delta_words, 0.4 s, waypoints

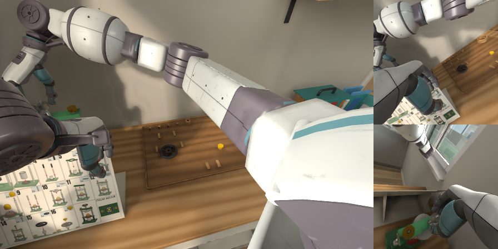R -479 317 462, -5 100 -1, -51 -4 -86, 32, tips 21 32 153, 33 84 154, 9 84 154. L -209 343 249, 0 100 0, 20 0 -98, 36, tips 22 -30 153, 33 -86 155, 9 -86 154. Base. Head -52 42. Camera 639, 0 66 75, 100 0 0

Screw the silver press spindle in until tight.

R left 1 down 1 near 2 tipaway 1 ccw 30 tipright 1 close 13t500507500i500494500m500493500 L right 0 tipaway 0 close 1t501500500i500500500m500500500 B500500500
